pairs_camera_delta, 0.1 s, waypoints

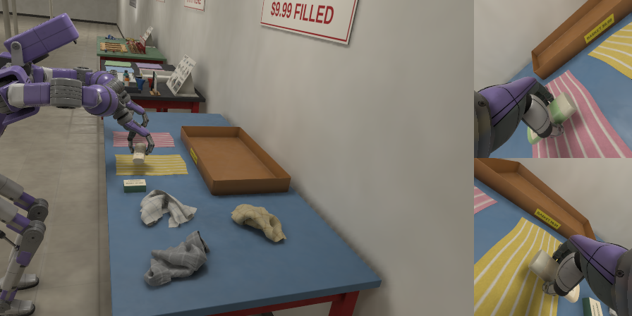R -414 -31 1592, -11 94 32, 98 5 20, 44, tips 15 18 124, 21 77 125, 4 78 125, -12 78 121. L -504 -156 1878, -14 89 43, -93 3 -37, 44, tips 15 -18 124, 21 -77 126, 4 -78 126, -12 -78 122. Base. Camera 694, 12 -92 -37

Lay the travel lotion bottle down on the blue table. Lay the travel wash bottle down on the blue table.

R: position x=-6 y=+6 z=+39 rotation rx=-4.4 ry=-6.2 rz=-3.5 grip=-15 thumb thumb_x=+0 thumb_y=+14 thumb_z=-3 index index_x=+0 index_y=-7 index_z=-1 middle middle_x=+0 middle_y=-5 middle_z=-1 ring ring_x=+0 ring_y=-2 ring_z=+0 | L: position x=-6 y=+14 z=+11 rotation rx=+4.5 ry=+2.0 rz=+2.7 grip=-14 thumb thumb_x=+1 thumb_y=-14 thumb_z=-2 index index_x=+0 index_y=+10 index_z=-1 middle middle_x=+0 middle_y=+3 middle_z=+0 ring ring_x=+0 ring_y=+1 ring_z=+0 | base forward=+0 left=+1 turn_left=+0.0
